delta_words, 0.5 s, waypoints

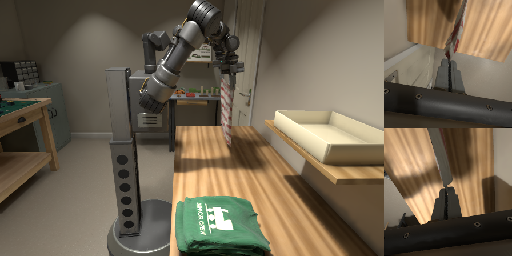R 213 168 1082, 14 99 0, 99 -14 0, 3. L 213 166 1503, 14 99 0, -99 14 0, 3. Base. Camera 566, 1 34 94, 100 -2 0

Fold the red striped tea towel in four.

R right 4 away 44 ccw 5 open 1 L left 34 away 42 ccw 5 close 3 B500500457
